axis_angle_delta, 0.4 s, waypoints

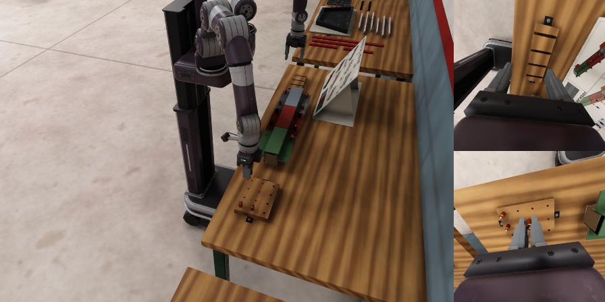R 315 -499 997, 1 -1 -100, 0 100 -1, 12. L 294 339 1034, -1 0 -100, 100 0 -1, 68. Base. Camera 552 -1271 1855, -28 68 -68, 93 36 -2

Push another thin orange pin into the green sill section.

right position: -0.3 15.7 1.2; rotation: 0.88 0.46 0.06 0.8; gripper: 0.0
left position: 0.1 0.1 0.0; rotation: -0.96 0.01 -0.26 0.1
base: 0.0 0.0 0.0
